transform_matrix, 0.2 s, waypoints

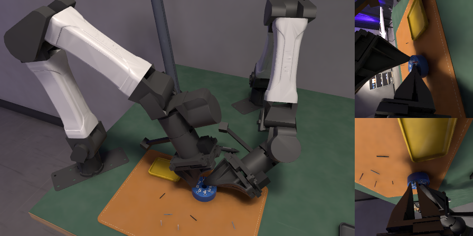R 267 -107 38, 40 27 -87, -60 80 -2, 12. L 278 -70 29, -8 -87 -49, 6 49 -87, 0. Camera 620 -337 567, -69 38 -62, 50 87 -2
right matrix: -0.694 -0.599 0.400 0.267 -0.533 0.801 0.273 -0.107 -0.484 -0.024 -0.875 0.038; gripper: 0.012
left matrix: -0.995 0.059 -0.079 0.278 0.098 0.486 -0.868 -0.070 -0.012 -0.872 -0.490 0.029; gripper: 0.000

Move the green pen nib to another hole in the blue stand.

right matrix: -0.693 -0.600 0.400 0.267 -0.535 0.800 0.273 -0.107 -0.484 -0.025 -0.875 0.038; gripper: 0.005
left matrix: -0.995 0.059 -0.080 0.278 0.099 0.484 -0.869 -0.070 -0.012 -0.873 -0.487 0.029
